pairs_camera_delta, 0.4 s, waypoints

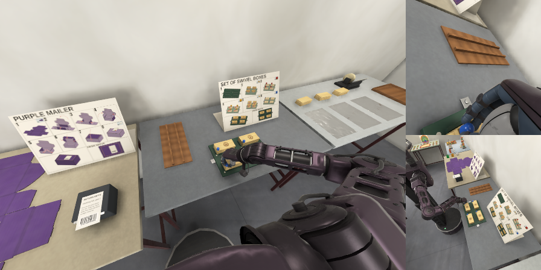R 116 140 647, 0 65 76, -76 -49 42, 7, tips 13 29 104, 20 48 105, 6 50 105, -8 34 48, -18 34 44. Base. Camera 644, 0 -66 -75

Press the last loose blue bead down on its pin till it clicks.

position x=+0 y=+2 z=+2 grip=-2 thumb thumb_x=+0 thumb_y=+0 thumb_z=+0 index index_x=+0 index_y=+0 index_z=+0 middle middle_x=+0 middle_y=+0 middle_z=+0 ring ring_x=+0 ring_y=+0 ring_z=+0 little little_x=+0 little_y=+0 little_z=+0 | base forward=+0 left=+0 turn_left=+0.0
